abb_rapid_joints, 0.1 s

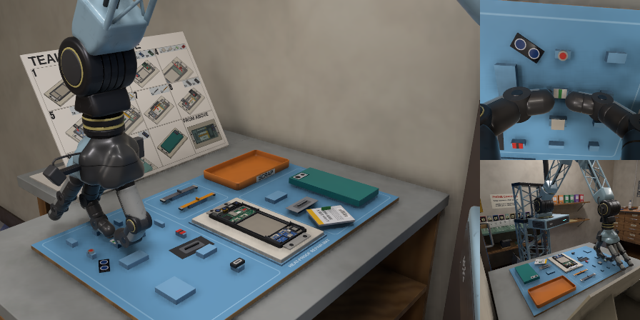R joints 14 40 -5 107 6 33 -1, 669 -191 885, 0 0 -100, 93 -36 0, 11, tips 0 -18 158, 30 125 157, 0 16 160, -30 123 159. Torso joints 527. Camera 226 430 1308, 32 -87 -37, -94 -35 0
MoveAbsJ [14.0,39.6,-4.6,107.3,5.7,33.4,-1.3], vmax, fine, tool0;
g_MoveTo 10.6;
Set_thumb [0.0,-18.1,157.6];
Set_index [30.3,124.8,157.0];
Set_middle [0.0,15.8,160.2];
Set_ring [-30.3,123.0,158.6];
Set_torso [526.7];

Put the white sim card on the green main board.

MoveAbsJ [14.0,39.9,-4.5,107.4,5.7,33.1,-1.3], vmax, fine, tool0;
g_MoveTo 2.7;
Set_thumb [0.0,-13.1,157.6];
Set_index [30.3,124.2,156.8];
Set_middle [0.0,10.8,160.2];
Set_ring [-30.3,125.0,156.6];
